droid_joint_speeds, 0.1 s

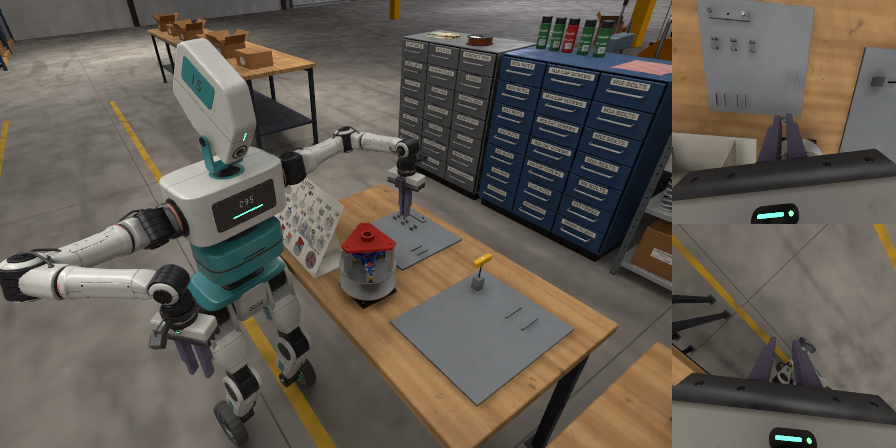R joints 129 66 -121 113 -75 89 -77, 399 -328 1028, 0 0 -100, -86 -50 0, 30. L joints 100 102 -91 106 -90 99 96, 302 550 992, 0 1 -100, 100 4 0, 9. Torso joints 385. Base. Camera 1042 -475 1789, -61 56 -56, 70 72 -5

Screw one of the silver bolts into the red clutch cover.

[0.00, 0.00, 0.00, 0.00, 0.00, 0.00, 0.00, 0.77, 0.03, -0.49, 0.24, 0.29, 0.25, 0.21, 1.56, 1.00, 0.000, 0.000, 0.000, 0.00]
